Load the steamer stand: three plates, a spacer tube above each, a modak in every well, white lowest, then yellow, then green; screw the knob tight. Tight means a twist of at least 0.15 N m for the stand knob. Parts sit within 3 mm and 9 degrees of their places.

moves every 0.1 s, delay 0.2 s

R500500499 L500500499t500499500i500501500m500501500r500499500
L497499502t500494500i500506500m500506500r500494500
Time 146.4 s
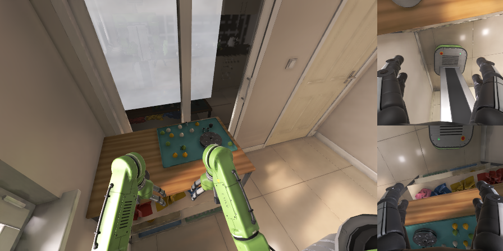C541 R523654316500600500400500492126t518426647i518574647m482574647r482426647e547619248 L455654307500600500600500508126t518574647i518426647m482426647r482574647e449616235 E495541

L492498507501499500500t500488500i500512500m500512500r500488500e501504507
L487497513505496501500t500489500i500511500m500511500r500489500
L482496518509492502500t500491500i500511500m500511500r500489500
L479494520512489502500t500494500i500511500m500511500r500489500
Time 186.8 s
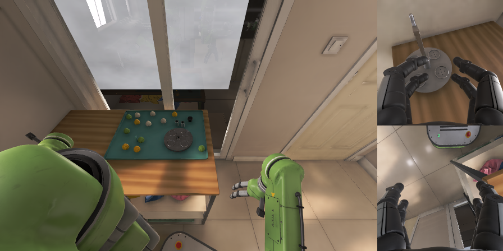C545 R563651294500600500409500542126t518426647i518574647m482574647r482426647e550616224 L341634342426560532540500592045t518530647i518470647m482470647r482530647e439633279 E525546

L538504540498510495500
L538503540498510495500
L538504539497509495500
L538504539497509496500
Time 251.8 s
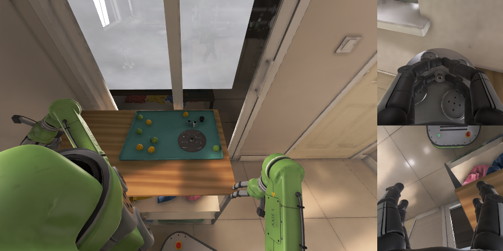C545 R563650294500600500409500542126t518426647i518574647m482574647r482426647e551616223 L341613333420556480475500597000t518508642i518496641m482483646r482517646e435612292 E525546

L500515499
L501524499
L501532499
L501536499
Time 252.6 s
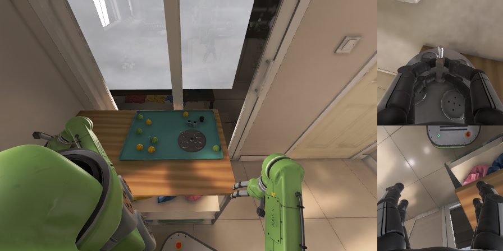C545 R563650294500600500409500542126t518426647i518574647m482574647r482426647e551616223 L341635333420556479475500597000t518508642i518496641m482483646r482516646e439621289 E525546

hold
hold
hold
Lt500495497i500508496m500523489r500478490
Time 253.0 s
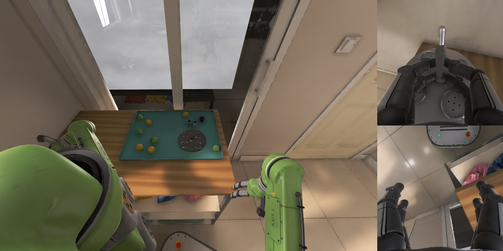C545 R563650294500600500409500542126t518426647i518574647m482574647r482426647e551616223 L341639333420556480475500597000t518508642i518496641m482483646r482516646e439623288 E525546

Lt500503501i500497501m500512495r500489496
Lt500512503i500485504m500499499r500502500
Lt500515504i500481505m500494500r500507501
Li500484504m500494501r500507501
Lm500494501
L500500498m500498500r500502500
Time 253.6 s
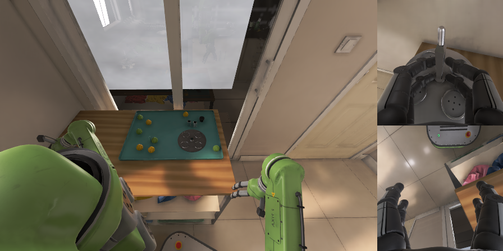C545 R563650294500600500409500542126t518426647i518574647m482574647r482426647e551616223 L341639333419556480475500597017t518518645i518485645m482480646r482519646e439623288 E525546

hold
Lm500501500
hold
hold
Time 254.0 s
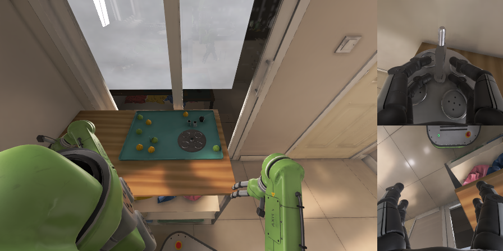C545 R563650294500600500409500542126t518426647i518574647m482574647r482426647e551616223 L341639333420556480475500597031t518524647i518477646m482477647r482524646e439623288 E525546

hold
hold
L501498499
hold
L501498498
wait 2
L505494500
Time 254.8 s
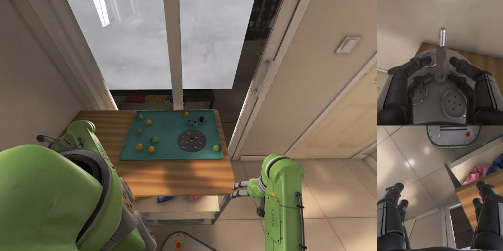C545 R563650294500600500409500542126t518426647i518574647m482574647r482426647e551616223 L341638333420556480475500597031t518524647i518477646m482477647r482524646e439623288 E525546

L512488502500501499500
L524483505500503498500
L536480508500505497500
L544482511501506496500
